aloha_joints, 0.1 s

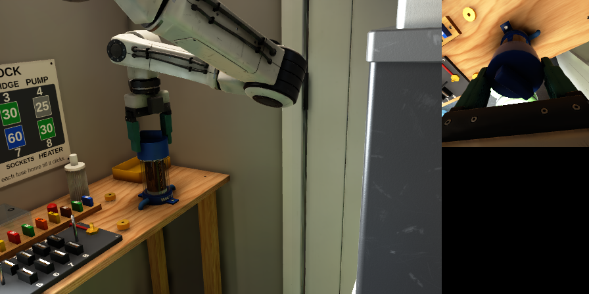R joints -58 -60 80 132 62 -103 -151, 526 -335 150, 0 0 -100, -35 -94 0, 77. Torso joints 506. Base. Camera -60 367 405, 47 -83 -29, -88 -48 -5
[-1.004, -1.055, 1.403, 2.306, 1.078, -1.795, -2.633, 0.82, 0.506, 0.000, 0.000, 0.000]

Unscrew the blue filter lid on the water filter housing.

[-1.005, -1.055, 1.403, 2.305, 1.078, -1.794, -2.633, 1.00, 0.506, 0.000, 0.000, 0.000]
